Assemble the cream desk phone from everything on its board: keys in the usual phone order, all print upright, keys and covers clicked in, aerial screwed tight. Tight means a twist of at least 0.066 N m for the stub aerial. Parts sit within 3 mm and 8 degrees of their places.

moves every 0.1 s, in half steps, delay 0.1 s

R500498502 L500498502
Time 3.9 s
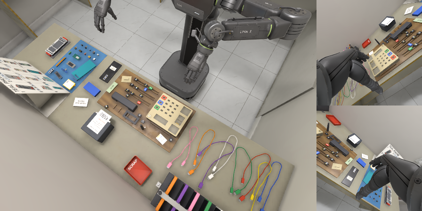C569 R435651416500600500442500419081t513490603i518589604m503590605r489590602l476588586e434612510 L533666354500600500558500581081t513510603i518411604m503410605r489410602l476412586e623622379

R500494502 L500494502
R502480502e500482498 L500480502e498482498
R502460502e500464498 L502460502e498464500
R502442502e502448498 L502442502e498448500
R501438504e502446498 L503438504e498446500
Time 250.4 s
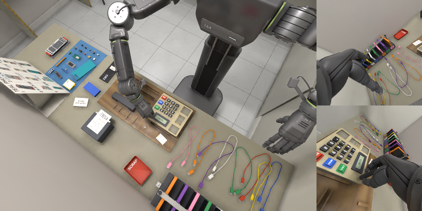C569 R480703318499600501573501432018t513524605i520554605m506555605r492534555l482533550e457627400 L586631275500600500559500581081t513510603i518411604m503410605r489410602l476412586e670607313

R502496502500394498500t500503500i500498500m500498500
R502496502500424498500t500506500i500495500m500495500
R502496502500458498500t500506500i500495500
Ri500495500m500495500
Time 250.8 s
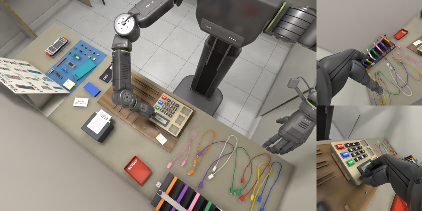C569 R480703318500600500598500479012t513528605i520551605m506552605r492534555l482533550e464632389 L586631275500600500559500581081t513510603i518411604m503410605r489410602l476412586e670607313

Rt500504498i499499499m500499499
Rt500508497i499497499m499498499r500500498l501500499
Rt501511496i499497498m499496498l501500498
R500498502500524502500r500500497
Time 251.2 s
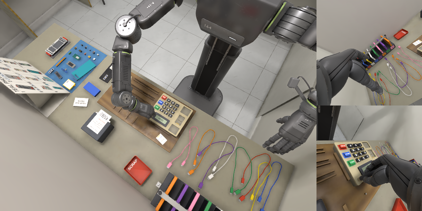C569 R480703318501600500598499483008t513530604i520550605m505551605r492534554l482533549e465633387 L586631275500600500559500581081t513510603i518411604m503410605r489410602l476412586e670607313

R501498504500554502500i499495499m500495498l500500498
R501498504498588502500t501508498i499496499m500496498r500500498l500500498e458482566
R499498504498614500500t500506498i499497499m500497499r500500498
R499498504498612498500t500507498i499497499r500500498l500500498e462454555
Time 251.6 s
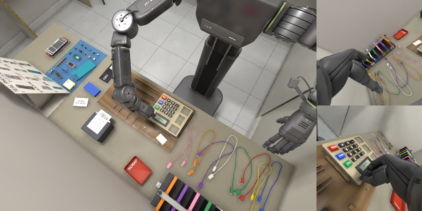C569 R480703318499600501588502452007t513530604i520550605m505550605r492534552l482533546e461632393 L586631275500600500559500581081t513510603i518411604m503410605r489410602l476412586e670607313

R501498504497594496500t500508498i499496499r500500498
R500498502498576498500t500508497i499495498m500495498r500500498l500501498e486434503
R500498502498566498500t500509497i499494498r500501498
R501498504500564498500e500438480
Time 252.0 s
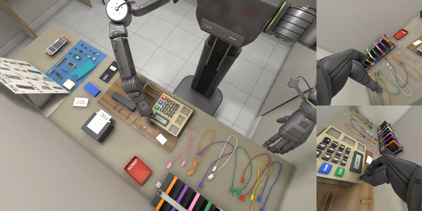C569 R480703318499600501555501416007t513530604i520550605m505551605r492534550l482534545e456623400 L586631275500600500559500581081t513510603i518411604m503410605r489410602l476412586e670607313

R503498504500564498500r500501499l500501499
R503498504500566498500r500501499
R500498502498570500500
R498498502498578500500
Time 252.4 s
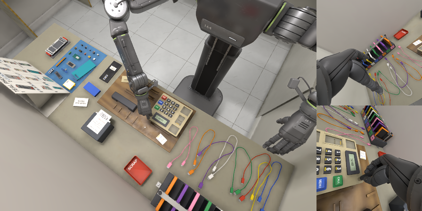C569 R481703318501600501516501401007t511530604i520549605m505551605r492535548l482535543e456618400 L586631275500600500559500581081t513510603i518411604m503410605r489410602l476412586e670607313

R498498502498600502500e510570510
R498498500498620502500
R498498500498636502500e534564458
R498498500498642500500e544548434
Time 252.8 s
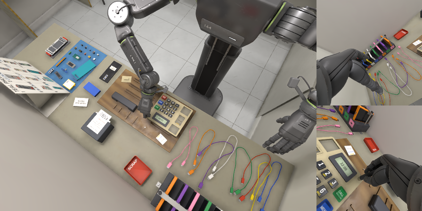C569 R481703318500600501461501408007t512531604i520549605m505551605r492535548l482535543e456629402 L586631275500600500559500581081t513510603i518411604m503410605r489410602l476412586e670607313

R502500502500644500500e551484390
R502500502500638500500e566416352
R498498502501624504500e577386347
R495494503501602506500t502505498i499497499m500496498r500501499e574402381
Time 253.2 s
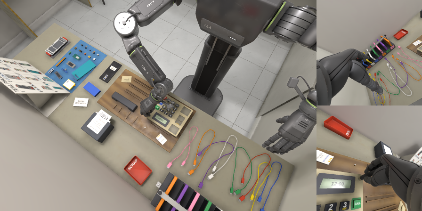C569 R482704318503600499407502463007t511531604i520549605m505552605r492535548l482535543e464629388 L586631275500600500559500581081t513510603i518411604m503410605r489410602l476412586e670607313

R495494505501566506500t501501500i500499500m500499500r500500499
R497494505503534504500t500499500i500501500m500501500r500499500
R497496505t500499500i500502500m500502500r500500501
R497498505502504500500t500498500i500502500m500502500
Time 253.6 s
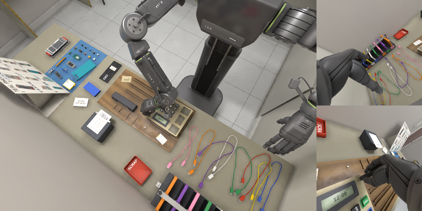C569 R481703318500600499400500499010t511529604i520550605m505552605r492535547l482535543e472617373 L586631275500600500559500581081t513510603i518411604m503410605r489410602l476412586e670607313

Rt500498500i500503500m500503500
Rm500502500
Rt500499499m500501500
Rt500499500r500499501l500500501
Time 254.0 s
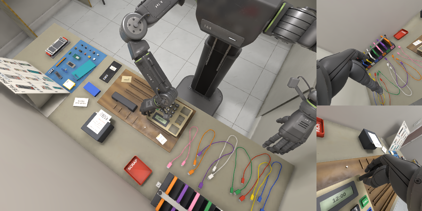C569 R481703318500600500400500500015t511526604i520553605m505555605r492536548l482535543e473617372 L586631275500600500559500581081t513510603i518411604m503410605r489410602l476412586e670607313

Rt501498500i500501500r500498503l500500502
Rr500499502l500498504
Rr500500502l500499503
Rr500500502l501498503
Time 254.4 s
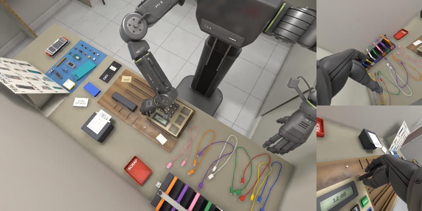C569 R481703318500600500400500500017t512525604i520554605m505555605r492534550l482534545e473617372 L586631275500600500559500581081t513510603i518411604m503410605r489410602l476412586e670607313

Rl501499503
Rr500500502e505494495
R501500504500480500500e502478498
R501500504500450500500r500500502l500500501
R499500504500414500500
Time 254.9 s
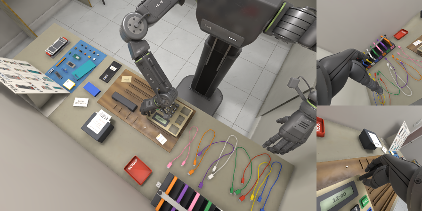C569 R481703318500600500400500498018t512524604i520554605m505555605r492534553l482533549e473616372 L586631275500600500559500581081t513510603i518411604m503410605r489410602l476412586e670607313

R499500506500386498500r500500502e445480560
R501498506500370498500e427508593 Le497506496
R501498506500362498500e422536616
R499496504498358500500e433528612
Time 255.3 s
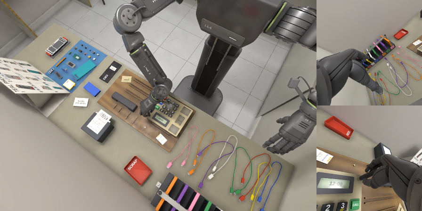C569 R481704318500600501412500452018t512524604i520554605m505555605r492534555l482533550e466612380 L586631275500600500559500581081t513510603i518411604m503410605r489410602l476412586e670607313

R495496505498358500500e451512592
R497496505496382501500
R496496501496416499500e486488529
R498496500496444499500
